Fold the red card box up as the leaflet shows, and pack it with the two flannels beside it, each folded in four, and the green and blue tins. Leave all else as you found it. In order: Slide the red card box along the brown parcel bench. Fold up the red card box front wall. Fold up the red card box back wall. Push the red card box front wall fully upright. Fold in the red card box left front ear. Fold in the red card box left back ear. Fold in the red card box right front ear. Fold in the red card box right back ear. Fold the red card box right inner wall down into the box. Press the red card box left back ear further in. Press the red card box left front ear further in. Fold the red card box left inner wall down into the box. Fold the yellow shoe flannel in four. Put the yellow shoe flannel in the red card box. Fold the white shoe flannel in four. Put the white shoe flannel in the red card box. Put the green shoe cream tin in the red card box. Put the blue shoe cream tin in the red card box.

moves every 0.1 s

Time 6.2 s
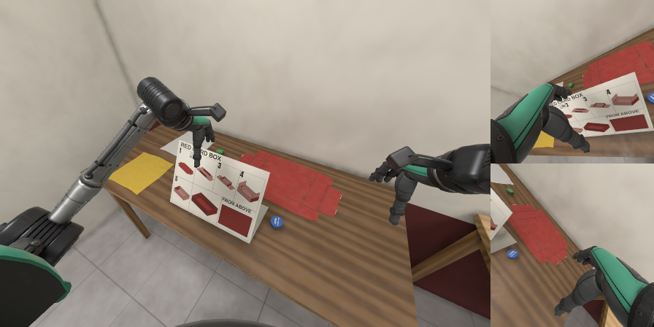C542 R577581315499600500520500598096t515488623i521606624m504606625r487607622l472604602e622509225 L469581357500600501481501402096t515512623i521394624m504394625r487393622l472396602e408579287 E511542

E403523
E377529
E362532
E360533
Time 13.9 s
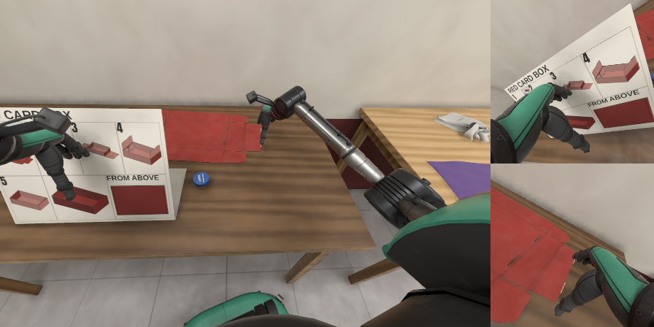C548 R515609390479598499499501600096t515488623i521606624m504606625r487607622l472604602e576577299 L412578312499600501534501406096t515512623i521394624m504394625r487393622l472396602e395581226 E480542

R435510502500490493500
R439503499501490492500
R445499497502491492500
R452496496503492493500
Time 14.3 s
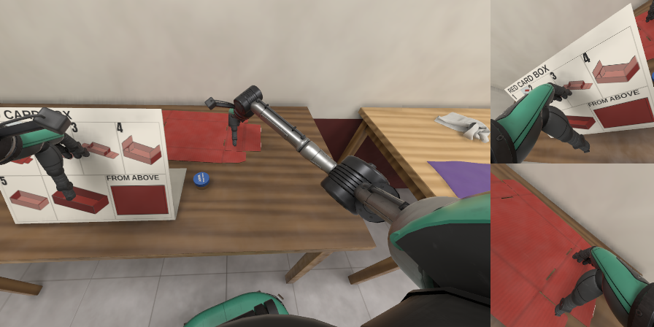C548 R489611390491600497484502599096t515488623i521606624m504606625r487607622l472604602e556575306 L412577312499600501534501406096t515512623i521394624m504394625r487393622l472396602e395580226 E480542

R461495496503493494500 L500500500
R471495496503494495500
R480496497502496496500
R489497498501498498500
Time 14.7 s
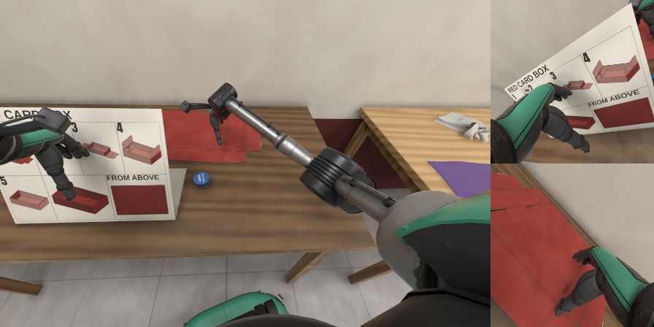C548 R476610389499600499476500597096t515488623i521606624m504606625r487607622l472604602e545572308 L412578312500600501534501406096t515512623i521394624m504394625r487393622l472396602e395581226 E480542

hold
hold
hold
R500500500
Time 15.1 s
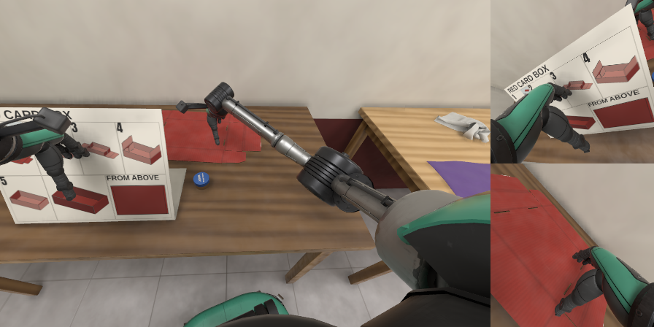C548 R474609389500600500475500597096t515488623i521606624m504606625r487607622l472604602e544572308 L412578312500600501534501406096t515512623i521394624m504394625r487393622l472396602e395581226 E480542

R500501500
R500509500
R500518500
R500522499
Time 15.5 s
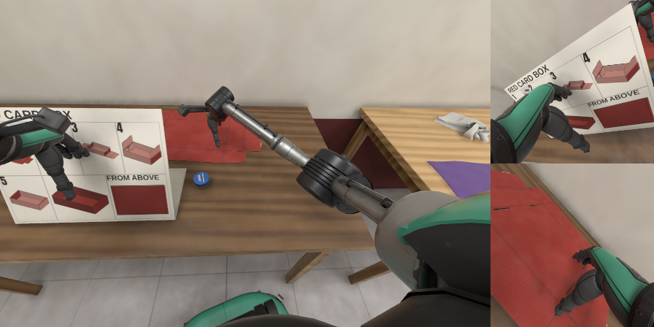C548 R474613389500600500475500597096t515488623i521606624m504606625r487607622l472604602e544573307 L412578312500600501534501406096t515512623i521394624m504394625r487393622l472396602e395581226 E480542

R500520499
R500512499
hold
hold
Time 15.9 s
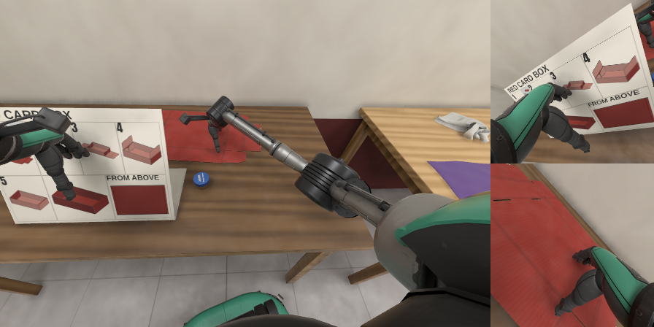C548 R474619389500600500475500597096t515488623i521606624m504606625r487607622l472604602e543574306 L412578312500600501534501406096t515512623i521394624m504394625r487393622l472396602e395581226 E480542

hold
R501500500
hold
R501500500
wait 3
R500501500
R500503500
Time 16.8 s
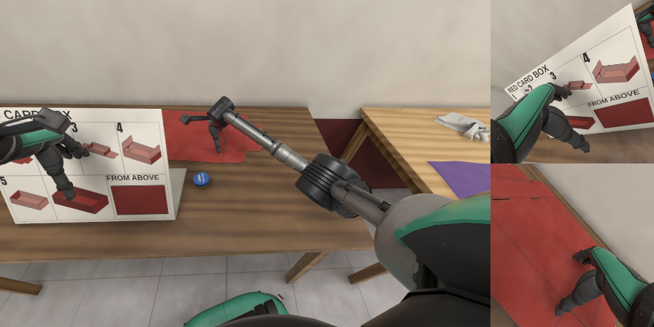C548 R474619389500600500475500597096t515488623i521606624m504606625r487607622l472604602e543574306 L412578312500600501534501406096t515512623i521394624m504394625r487393622l472396602e395581226 E480542

R500505500
R500505500
R500505500
R500506499
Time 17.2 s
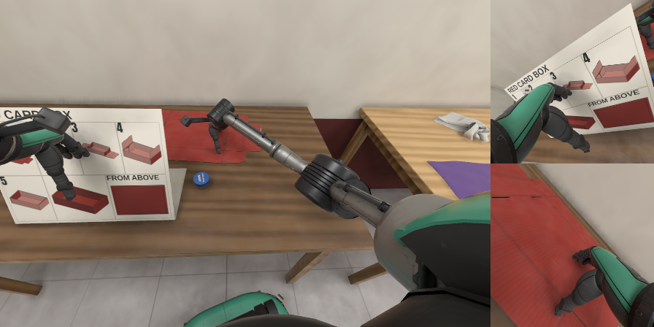C548 R474621389499600500475500597096t515488623i521606624m504606625r487607622l472604602e543575306 L412578312500600501534501406096t515512623i521394624m504394625r487393622l472396602e395581226 E480542

R500500500
hold
hold
hold
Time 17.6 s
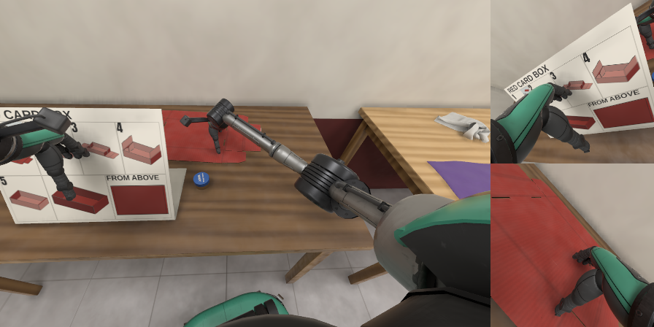C548 R474621389500600500475500597096t515488623i521606624m504606625r487607622l472604602e543575306 L412578312500600501534501406096t515512623i521394624m504394625r487393622l472396602e395581226 E480542

R501500499
hold
hold
R505501500
R510502500
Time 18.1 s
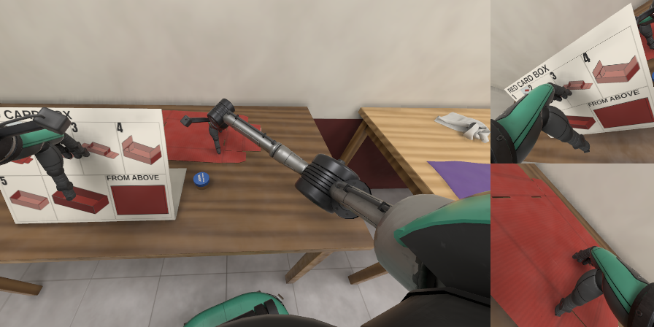C548 R475621389500600500475500597096t515488623i521606624m504607625r487607622l472604602e544575306 L412578312500600501534501406096t515512623i521394624m504394625r487393622l472396602e395581226 E480542

R514503500
R517503500499499499500
R519503501m499498501
R520503501m499497501
